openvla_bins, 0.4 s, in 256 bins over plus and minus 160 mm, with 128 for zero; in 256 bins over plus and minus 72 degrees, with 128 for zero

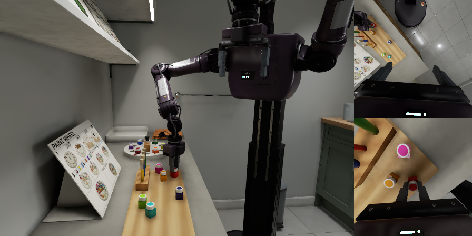R -13 235 1023, -1 98 18, 62 -13 77, 25. L 182 -128 612, -1 98 18, 78 12 -62, 110. Base. Camera 470, 1 -98 -18

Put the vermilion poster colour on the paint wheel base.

125 99 129 128 129 128 0 128 128 128 128 128 128 255 128 128 128
